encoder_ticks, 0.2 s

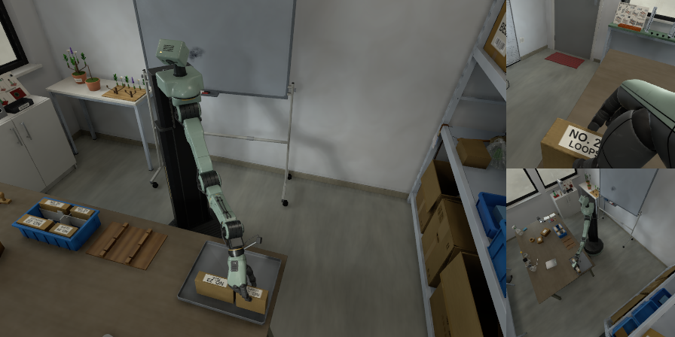R joints 9 53 47 -8 -57 48, 931 -121 146, 31 28 -91, 68 -74 0, 28, tips 19 24 148, 20 87 150, 8 54 76, -13 52 67. Torso joints 572. Base. Camera 1523 -495 1334, -67 42 -62, 52 85 2
2150,2655,2579,1960,1401,2599,28,19,24,148,20,87,150,8,54,76,-13,52,67,572,0,0,2048

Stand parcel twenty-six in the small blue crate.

2152,2667,2639,1971,1328,2588,12,21,39,146,22,71,147,8,53,77,-13,52,67,572,0,0,2048
